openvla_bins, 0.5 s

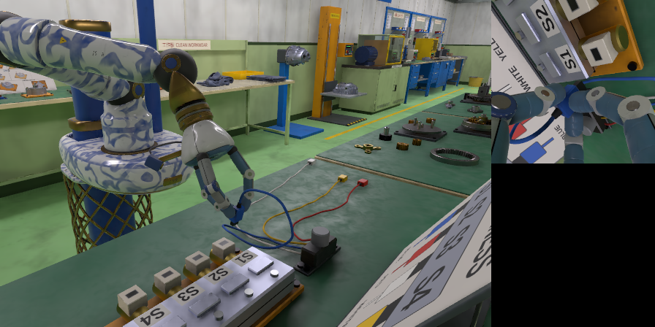R -23 73 556, 39 92 -9, 25 -1 97, 10, tips 0 -17 146, 4 2 141, -15 10 146. Base. Camera 376, 1 -94 -34

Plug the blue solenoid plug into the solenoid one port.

120 137 134 115 140 97 0 127 125 130 134 132 132 124 130 130 128 128 128
